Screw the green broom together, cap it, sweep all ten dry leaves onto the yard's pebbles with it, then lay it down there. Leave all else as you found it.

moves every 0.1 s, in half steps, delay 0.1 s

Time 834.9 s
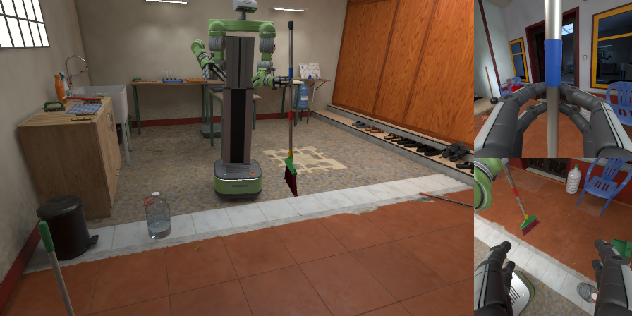C523 R469548701550574456433500425126t518426647i518574647m482574647r482426647e454548788 L585547670572491432432510427015t518515646i518484646m482485646r482516645e553536787

B500512499
B501505500
B507504499
B516506498
B525512496
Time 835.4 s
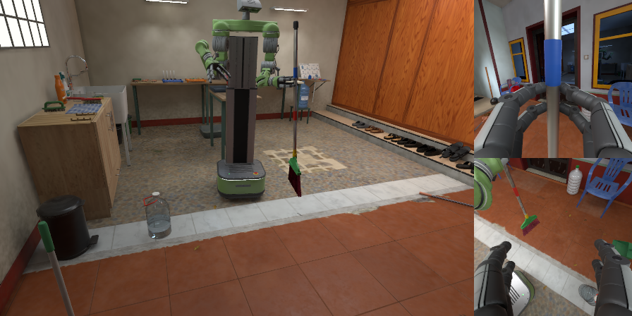C523 R474548701550574455433500426126t518426647i518574647m482574647r482426647e460549788 L590547670572491431432510427015t519515646i518484646m482485646r482516645e559536786

B534516495
B542520494
B548523494
B552526493
B555526492
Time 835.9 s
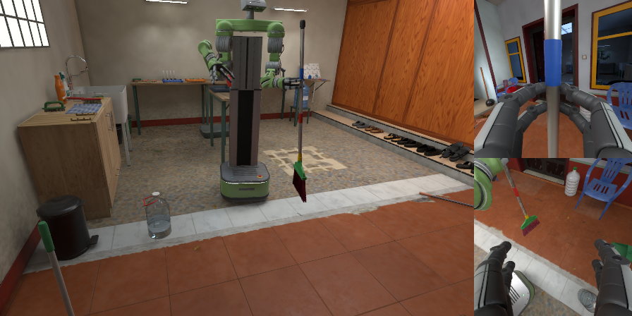C523 R482549684549574455432500427126t518426647i518574647m482574647r482426647e469549771 L597547651571491430431510428015t519515646i518484646m482485646r482516645e568536768

B556526492
B555525492
B552525493
B547522493
B541520494
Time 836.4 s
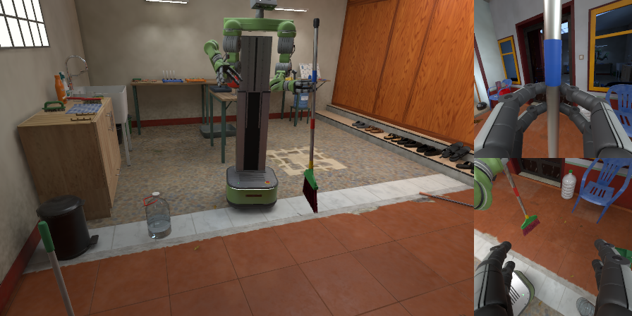C523 R493549658548574453430501429126t518426647i518574647m482574647r482426647e483548746 L607548621569491428429510430015t519515646i518484646m482485646r482516645e582536740

B534516495
B526513497
B517508498
Lt499474487i501537477m501535480r501465480
B505501497
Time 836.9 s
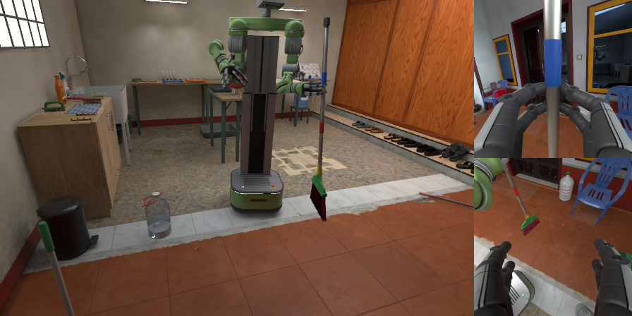C523 R500549643547574453429500430126t518426647i518574647m482574647r482426647e491549732 L614548605568491427428510431015t519515646i518484646m482485646r482516645e590536725

B509500494
B518501490
B526502487
B534503483
B541503479
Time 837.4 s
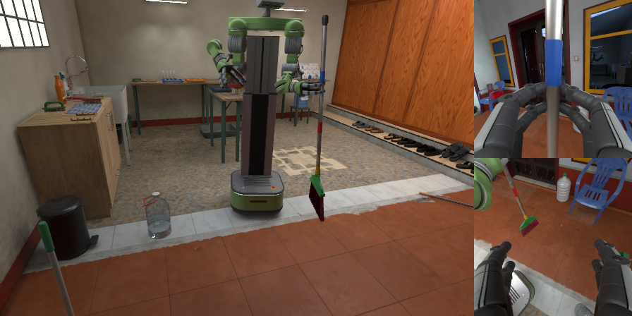C523 R497548640546574451427500432126t518426647i518574647m482574647r482426647e490548726 L609546598566491426426510433015t518515646i518485646m482485646r482516645e589536716

B546503476
B549503474
B552503472
B555503471
B557503470
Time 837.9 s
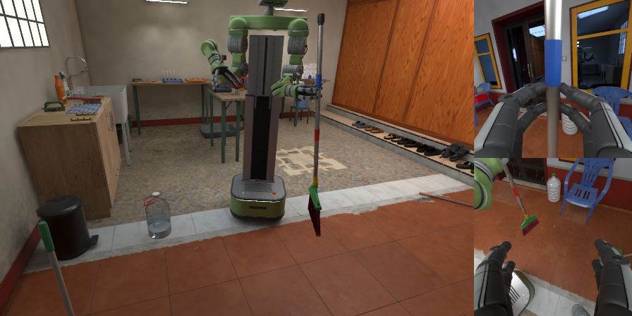C523 R487549619542574448422500438126t518426647i518574647m482574647r482426647e488548708 L596547569559491420421510440015t518515646i518485646m482485646r482516645e585536690

B558503470
B558503470
B556504471
B553504472
B548503474
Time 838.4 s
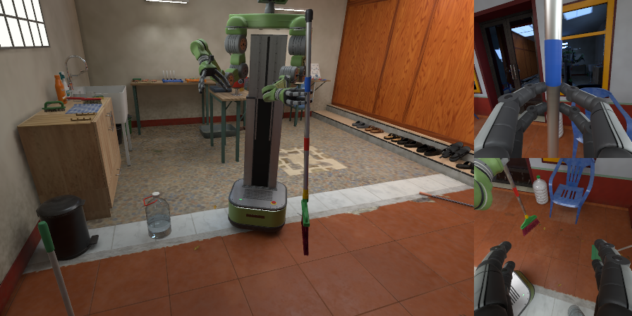C523 R472549597536574444415501447126t518426647i518574647m482574647r482426647e482548686 L574548535551491414415510449015t518515646i518485646m482485646r482516645e577536657

B543502477
B538502480
B532502483
B525502487
B517502491
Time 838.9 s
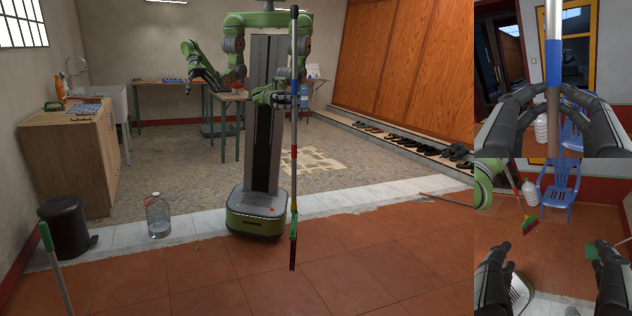C523 R459549583531574441411500454126t518426647i518574647m482574647r482426647e477548670 L556547513544491410411510456015t518515646i518485646m482485646r482516645e569536634

B509501495
B504501497
B506502496
B514505491
B522507486
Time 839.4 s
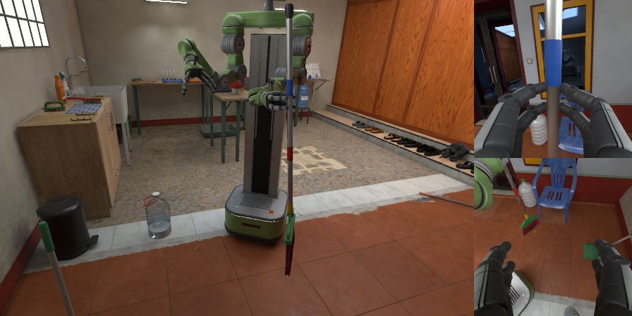C523 R456548580530574440410500456126t518426647i518574647m482574647r482426647e476549666 L552547508542491410410510458015t518515646i518485646m482485646r482516645e567536628

B530510481
B537512477
B543515473
B547516470
B551517467
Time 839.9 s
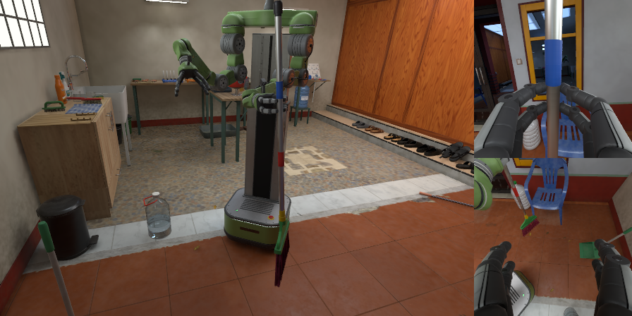C523 R449549569526574438407501462126t518426647i518574647m482574647r482426647e474549654 L539548491535491407407510464015t518515646i518485646m482485646r482516645e562536610

B555517465
B557518464
B558519463
B558519463
Lt500473486m501534481 B557518463
